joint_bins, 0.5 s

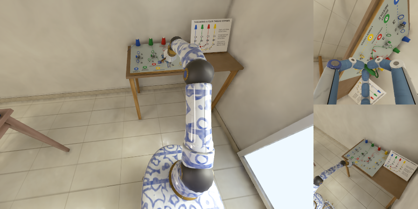R joints 8 42 10 62 -4 36 -4, 798 -25 920, 65 3 -76, 76 3 65, 10, tips 0 -12 132, 11 6 132, -12 6 132. Torso joints 367. Base. Head -6 51. Camera 15 143 1385, 62 -7 -78, -11 -99 0

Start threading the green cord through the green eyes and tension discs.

128 128 128 128 128 128 128 13 128 128 128 128 128 128 128 128 128 163 128 128 128 128 128
